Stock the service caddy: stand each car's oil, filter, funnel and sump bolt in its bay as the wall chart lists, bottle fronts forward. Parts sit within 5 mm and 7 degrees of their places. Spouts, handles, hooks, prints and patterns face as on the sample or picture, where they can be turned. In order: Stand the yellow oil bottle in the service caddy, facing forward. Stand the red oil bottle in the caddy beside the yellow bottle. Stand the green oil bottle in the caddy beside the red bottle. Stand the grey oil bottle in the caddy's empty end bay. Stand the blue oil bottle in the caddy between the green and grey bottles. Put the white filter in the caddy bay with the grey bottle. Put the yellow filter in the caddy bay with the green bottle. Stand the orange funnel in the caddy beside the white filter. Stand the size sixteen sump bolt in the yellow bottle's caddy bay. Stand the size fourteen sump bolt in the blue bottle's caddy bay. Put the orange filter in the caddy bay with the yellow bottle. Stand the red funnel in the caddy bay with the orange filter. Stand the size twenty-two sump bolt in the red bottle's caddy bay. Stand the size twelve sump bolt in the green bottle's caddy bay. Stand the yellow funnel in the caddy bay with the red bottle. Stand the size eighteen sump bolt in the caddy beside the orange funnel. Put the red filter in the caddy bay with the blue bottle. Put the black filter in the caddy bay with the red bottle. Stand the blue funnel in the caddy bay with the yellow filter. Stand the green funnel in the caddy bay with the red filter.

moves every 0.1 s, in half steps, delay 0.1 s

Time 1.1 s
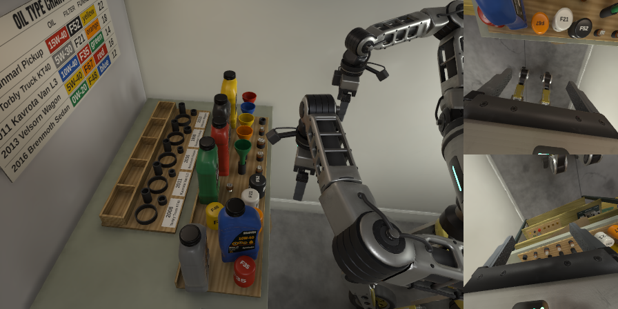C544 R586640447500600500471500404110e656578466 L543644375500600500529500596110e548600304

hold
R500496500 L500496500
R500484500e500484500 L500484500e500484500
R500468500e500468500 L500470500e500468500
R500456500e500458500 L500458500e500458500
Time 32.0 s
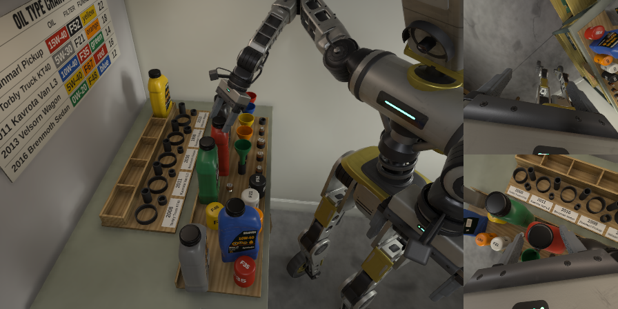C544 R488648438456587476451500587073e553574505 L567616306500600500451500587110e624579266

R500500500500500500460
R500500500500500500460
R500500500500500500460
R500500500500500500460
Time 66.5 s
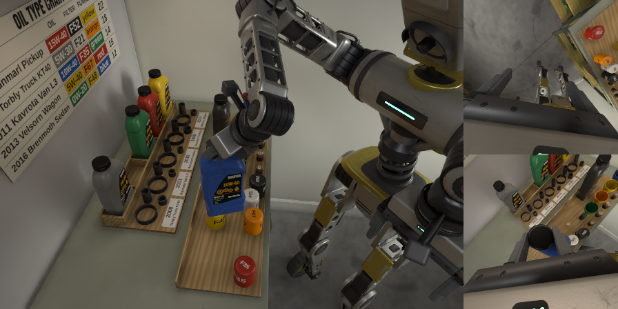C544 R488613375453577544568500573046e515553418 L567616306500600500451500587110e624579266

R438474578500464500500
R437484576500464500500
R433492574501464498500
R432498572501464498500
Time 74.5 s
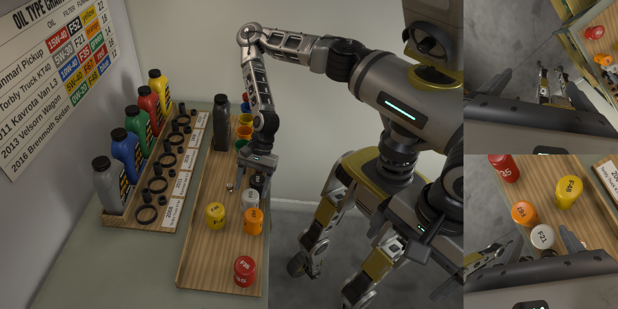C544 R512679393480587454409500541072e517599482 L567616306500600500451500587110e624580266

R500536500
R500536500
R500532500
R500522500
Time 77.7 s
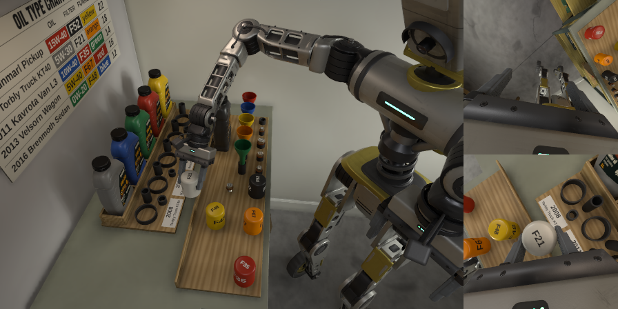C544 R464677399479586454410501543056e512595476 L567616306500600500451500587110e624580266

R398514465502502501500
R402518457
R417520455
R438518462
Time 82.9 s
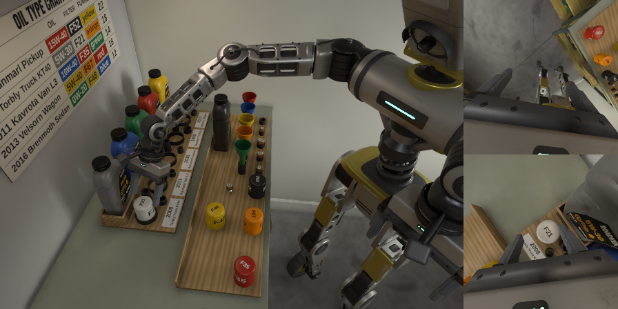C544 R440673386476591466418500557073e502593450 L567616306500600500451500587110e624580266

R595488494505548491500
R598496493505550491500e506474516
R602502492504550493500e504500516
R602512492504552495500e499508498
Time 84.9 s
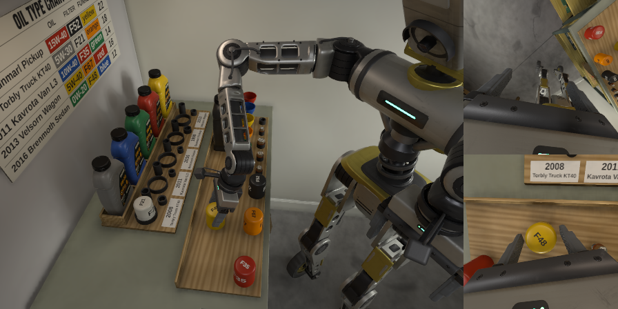C544 R485689381466594496487500599073e501595443 L567616306500600500451500587110e624579266

R500512500
hold
hold
R500500500500502500460
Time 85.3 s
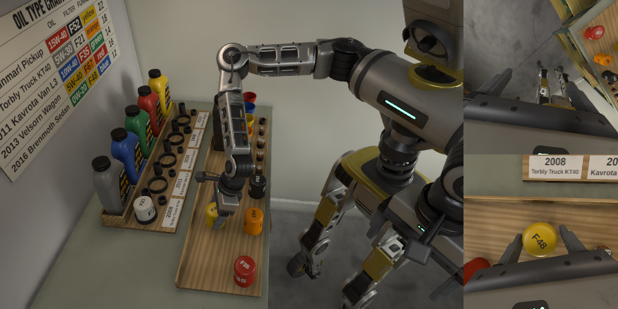C544 R485691381466594496487500599073e501598443 L567616306500600500451500587110e624579266

R500500500500502500460
R500500500500500500460
R500500500500500500490
R500498500500500500490
R500490500500500500490
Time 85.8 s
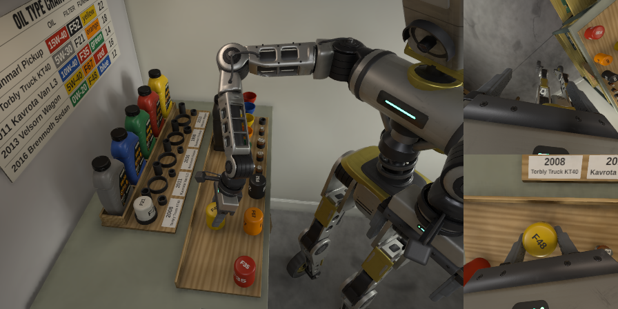C544 R485691381466594496488500599055e501598443 L567616306500600500451500587110e624579266

R497478503500498500500
R489464516500492500500
R478452533500486500500
R461456555498480499500e517486586
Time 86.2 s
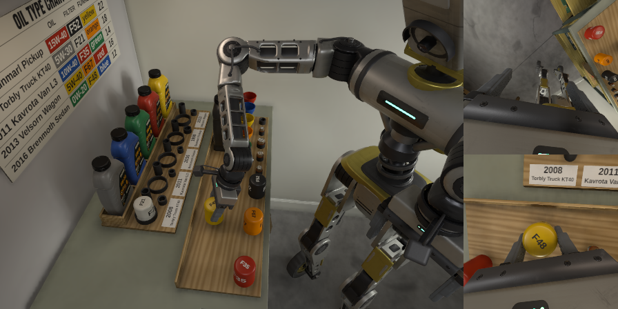C544 R482684385466594494482500598055e501593449 L567616306500600500451500587110e624579266

R448466574500474500500e528494599
R440476585500472500500e532490590
R440482585499470502500e537496583
R440488585499470502500e538510577
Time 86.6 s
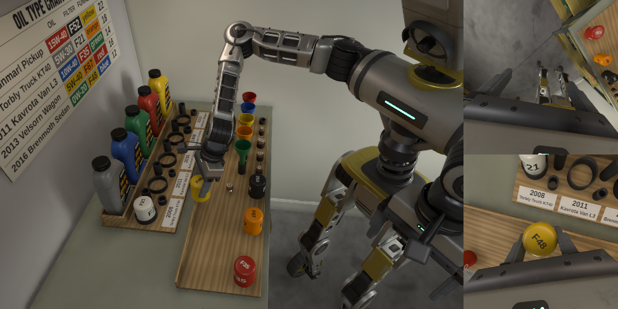C544 R470678403468594487462500592055e509592470 L567616306500600500451500587110e624580266

R439490589500470500500e536508564
R439494589502470501500e532502549
R439496589501470502500e523504536
R439500589501470502500e518504526
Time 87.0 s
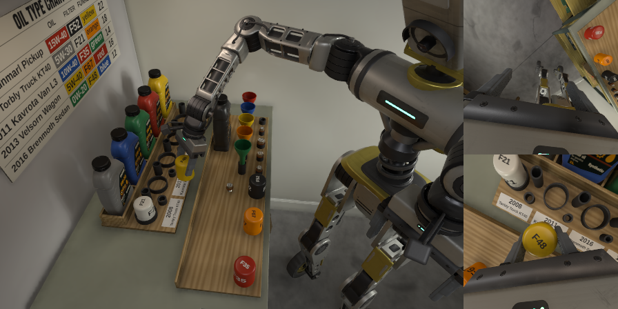C544 R459677420472594481445500583055e514593480 L567616306500600500451500587110e624579266

R439504589499470502500
R440512585500470500500
R446520580502472501500
R458522561501476502500
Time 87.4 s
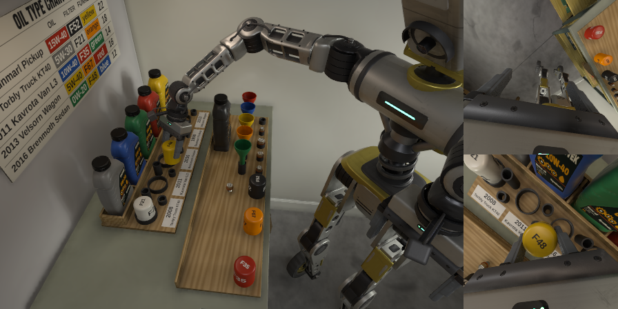C544 R445679440477594475428501569055e517595483 L567616306500600500451500587110e624580266

R471522542501482502500
R486512521
hold
hold
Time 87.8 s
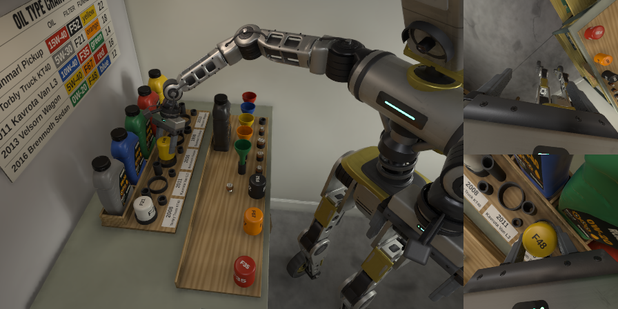C544 R440683448479594473421500561055e515599480 L567616306500600500451500587110e624580266

R498508499500498500500
R498518499
R498526499501500498500
R498530499
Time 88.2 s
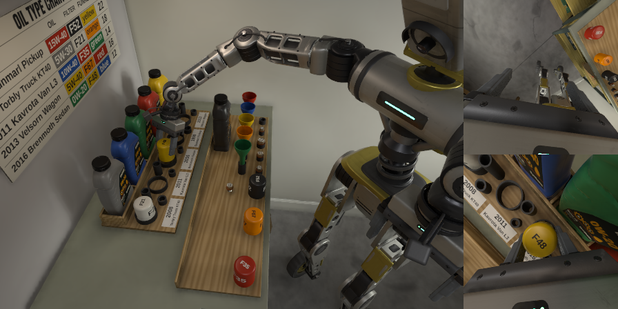C544 R440685447479594473421500561055e514600478 L567616306500600500451500587110e624580266

R501526498
R500518500
R500508500
hold
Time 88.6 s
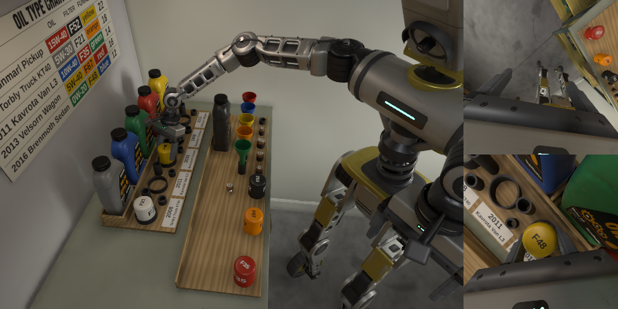C544 R440691447480594473421500561055e513603476 L567616306500600500451500587110e624580266

hold
R500500500500500500517
hold
hold
hold
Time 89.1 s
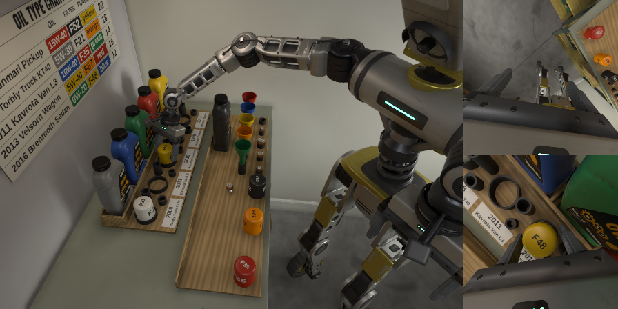C544 R440691447479594473421500561072e512604475 L567616306500600500451500587110e624580266

R502498501
R502490501
R499480502
R500464500
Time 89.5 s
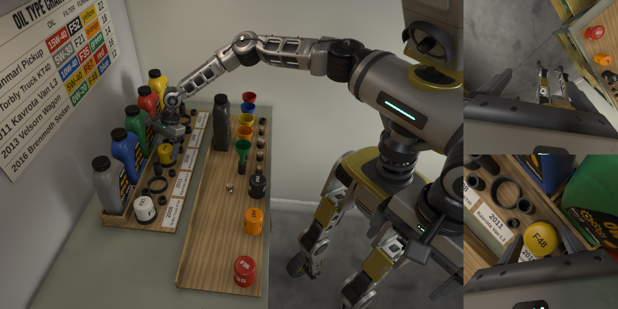C544 R440689447479594473421500561072e513603476 L567616306500600500451500587110e624580266

R502450501
R504442501
R513440499498498501500
R535442500496494501500
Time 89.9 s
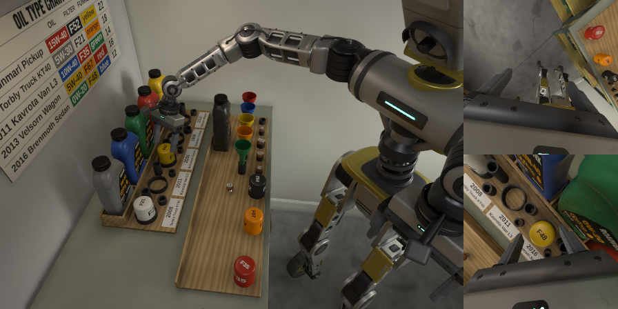C544 R440678447479594473421500561072e515598480 L567616306500600500451500587110e624580266

R560442502493492502500
R580444504489488503500
R593446504486486504500
R598450505488486505500
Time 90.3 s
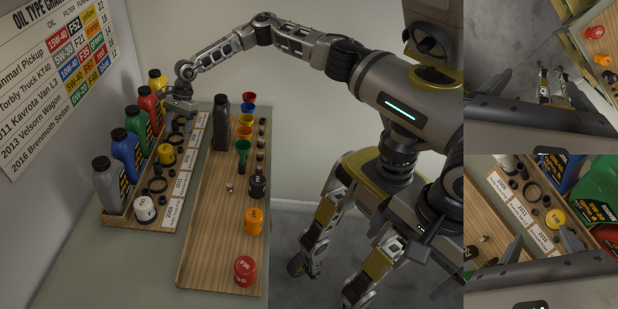C544 R455665448479591465416502555072e527594493 L567616306500600500451500587110e624580266

R599450503489488503500e597510553
R601452504487488502500e601520546
R601456504486486504500
R603460504488486505500
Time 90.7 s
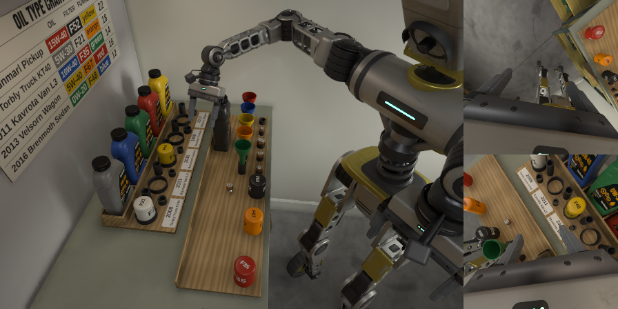C544 R477654449479587455412502547072e549597506 L567616306500600500451500587110e624580266

R603464504488488505500
R605480505488488505500e614522510
R600500506488486505500e610524500
R584528505488488505500e594524491
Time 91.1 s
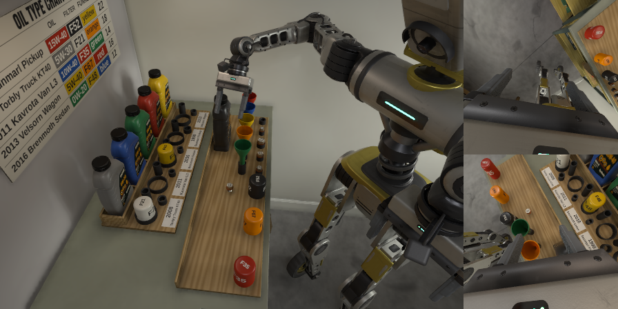C544 R500648450479582447408501538072e573601510 L567616306500600500451500587110e624580266

R563552504488490505500e572522487
R537552500491492504500e542516491
R516540501495494503500e518514495
R504522501e504504499
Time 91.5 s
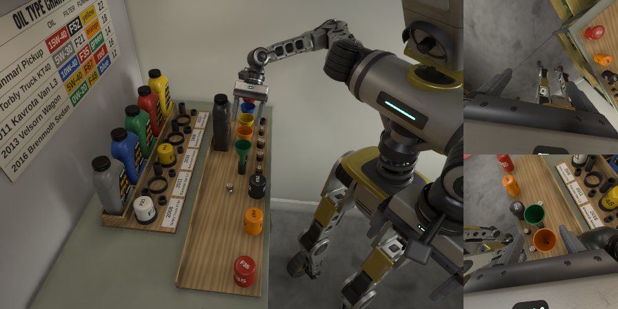C544 R512658451480577439405500531072e590607508 L567616306500600500451500587110e624580266

R502508501
hold
R500500500500500500500
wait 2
R498504501
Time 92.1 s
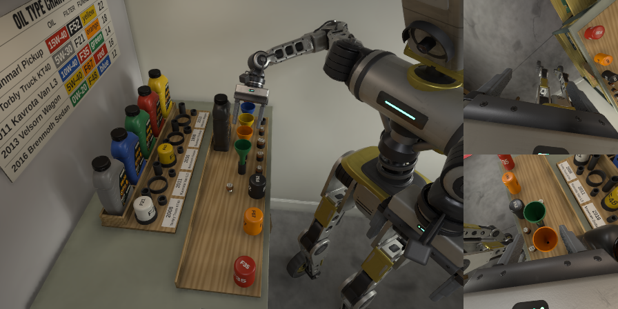C544 R512660451480577439405500531072e590606508 L567616306500600500451500587110e624580266

R495510503
R495522503
R495530503
R498532501
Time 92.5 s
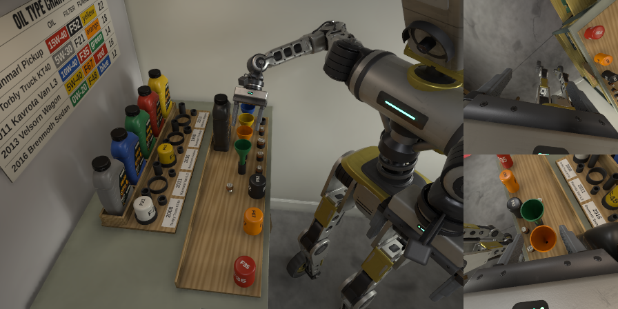C544 R511664452480576439405500531072e588607508 L567616306500600500451500587110e624580266

R500530500e494512498
R500522500
R500512500
R500506500
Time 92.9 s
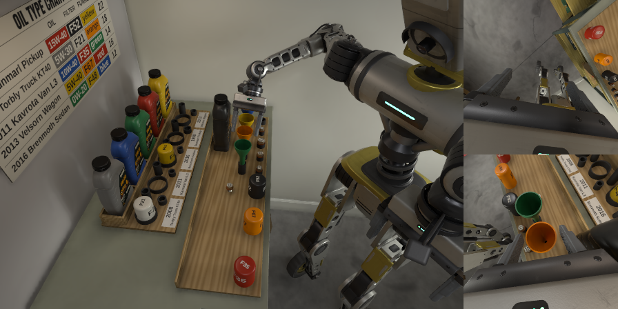C544 R511669451480576439405500531072e588609508 L567616306500600500451500587110e624580266

hold
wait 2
R500500500500500500480
hold
hold
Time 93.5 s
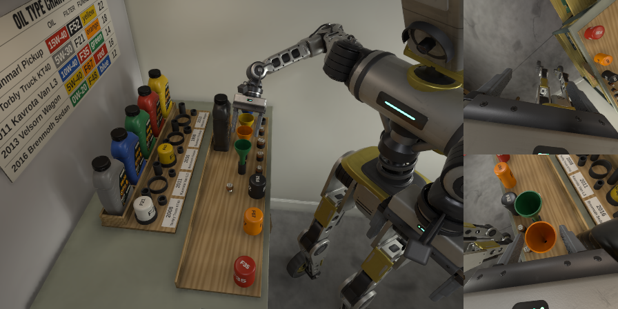C544 R511669451480576439405500531056e587609508 L567616306500600500451500587110e624580266

hold
R500494500
R500486500500500500496
R500472500
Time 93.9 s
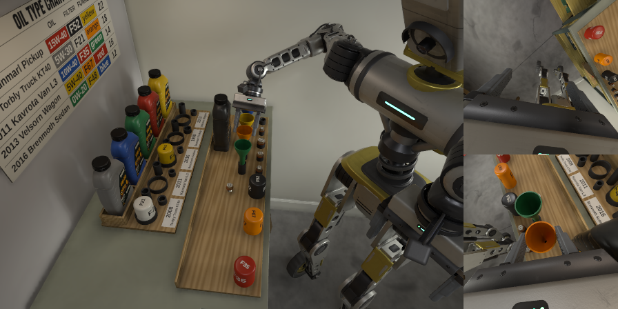C544 R511668451480577439405500531056e587608508 L567616306500600500451500587110e624580266

R500456500
R500444500e511494499
R500438500
R490440493498504499500
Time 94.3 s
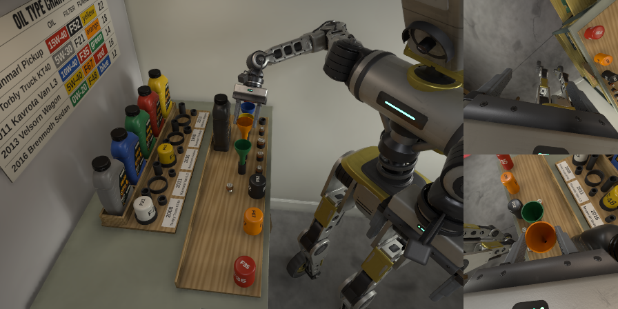C544 R511658452480577439405500531056e589606508 L567616306500600500451500587110e624580266

R472446482498512499500
R449456469500522500500e456490508
R425470456500532500500e429488509
R411482448500538500500e409480507
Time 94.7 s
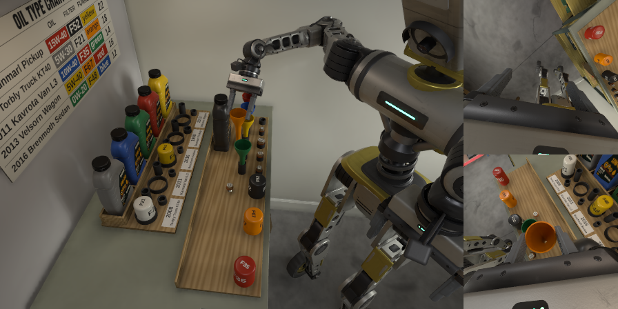C544 R502647447473577442410500543056e584604509 L567616306500600500451500587110e624580266

R405492446500540500500e394476499
R404496443500542500500e388478491
R404498443500540500500
R404500443500540500500
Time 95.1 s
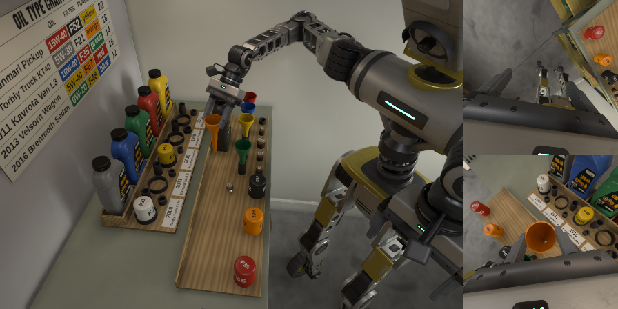C544 R481645434457577453426501568056e561599509 L567616306500600500451500587110e624580266

R403502445499540502500
R403504445501540502500
R405504446502542501500
R405506448500542500500
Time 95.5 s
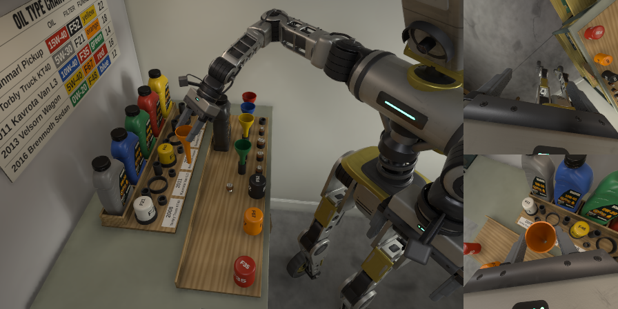C544 R460645421445577467450500586056e535594499 L567616306500600500451500587110e624580266

R405510448500540500500e407482409
R406516450502540501500e415482399
R408520451502540501500
R422526459502536501500
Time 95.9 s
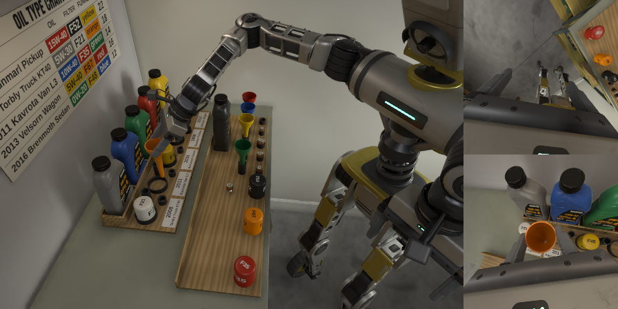C544 R437648408437577488482501598056e510590473 L567616306500600500451500587110e624580266

R442528471502528501500
R465522486501518502500
R485510496
R498502501500502500500
